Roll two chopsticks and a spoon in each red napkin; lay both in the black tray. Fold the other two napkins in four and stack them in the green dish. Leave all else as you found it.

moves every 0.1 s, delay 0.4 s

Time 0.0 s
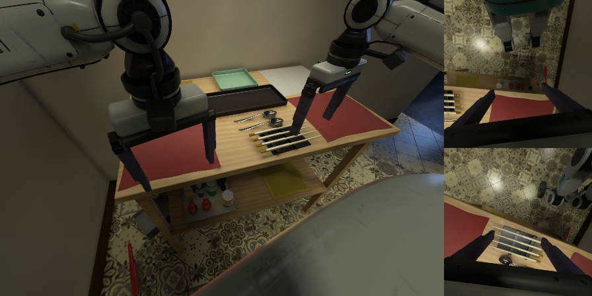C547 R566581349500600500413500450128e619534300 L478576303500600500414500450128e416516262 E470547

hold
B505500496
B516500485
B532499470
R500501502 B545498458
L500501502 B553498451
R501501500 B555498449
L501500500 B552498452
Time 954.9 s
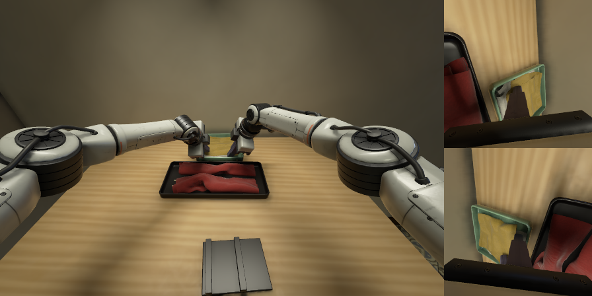C534 R508610396471587539502541409000e557541301 L483609406516574565498434575000e434541301 E500534

hold
L500502501
L500503501
L500504500
L500505500
hold
L501505500
L502505500
hold
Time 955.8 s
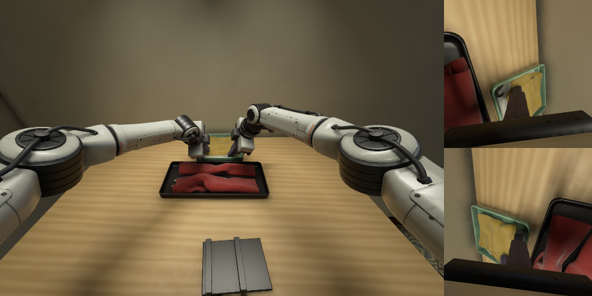C534 R509610396471587539502542409000e557541302 L483610406516574565498434575000e434541301 E500534

L503505500
L505505500
L506505500
L506505500
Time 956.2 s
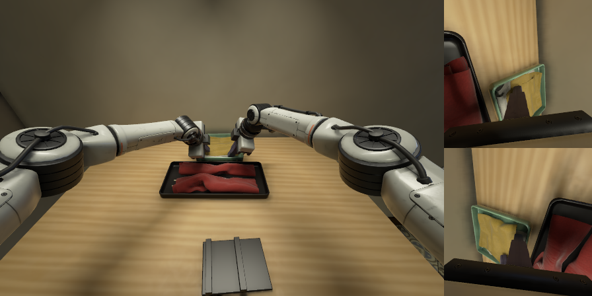C534 R509610396471587539502542409000e557541302 L483610406516574565498434575000e434541301 E500534

L506505500
L506505499
L506505499
L505505499
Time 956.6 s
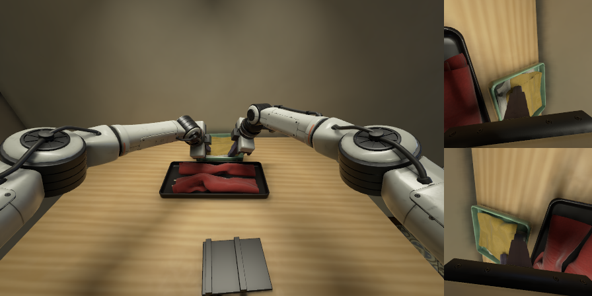C534 R509610396471587539502541409000e557541302 L485610406515574565498434575000e435542301 E500534

L505505500
hold
L504505499
hold
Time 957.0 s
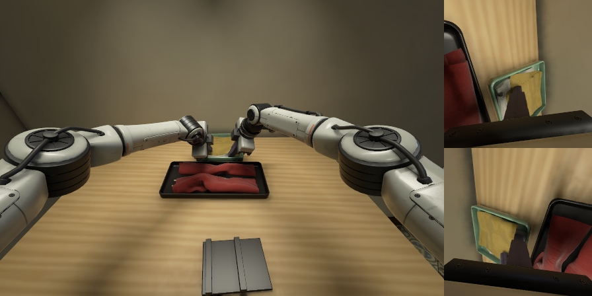C534 R509610396471587539502541409000e557541302 L486610406515574565498434575000e436542301 E500534

hold
hold
R501504500 L503503499
R501502499 L503501499498501500500
